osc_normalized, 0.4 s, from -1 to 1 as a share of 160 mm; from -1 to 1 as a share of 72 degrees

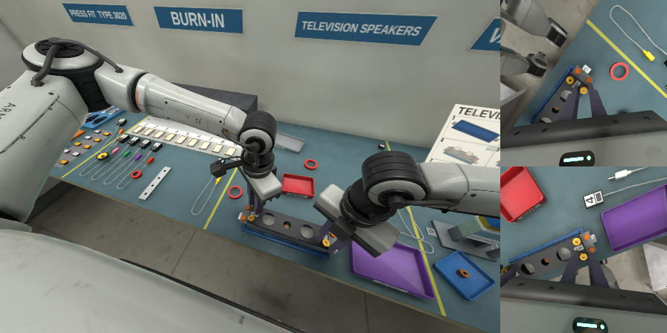R 338 -115 58, 0 0 -100, -54 -84 0, 23. L 383 84 58, 0 0 -100, 69 72 0, 23. Base. Camera 145 24 497, 64 21 -74, 31 -95 0

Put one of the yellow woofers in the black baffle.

[0.067, 0.109, 0.213, 0.001, -0.001, 0.043, 0.13, 0.054, 0.149, 0.213, 0.000, 0.000, 0.055, 0.13, 0.000, 0.000, 0.000]
